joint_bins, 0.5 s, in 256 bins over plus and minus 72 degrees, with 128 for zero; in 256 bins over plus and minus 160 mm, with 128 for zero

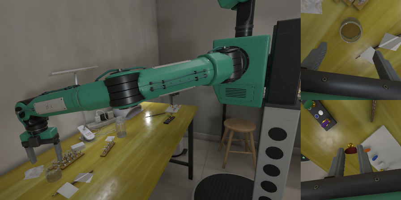R joints 65 35 -76 111 70 -96 4, 509 -116 844, 0 0 -100, 93 -37 0, 23. L joints 83 63 -94 46 95 -80 -67, 607 733 862, -1 0 -100, -76 -65 1, 88. Torso joints 602. Base. Camera -62 921 1234, 57 -77 -29, -81 -58 -7

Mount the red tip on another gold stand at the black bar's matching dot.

130 102 122 119 125 126 120 0 128 128 128 128 128 128 128 204 128 128 128 128
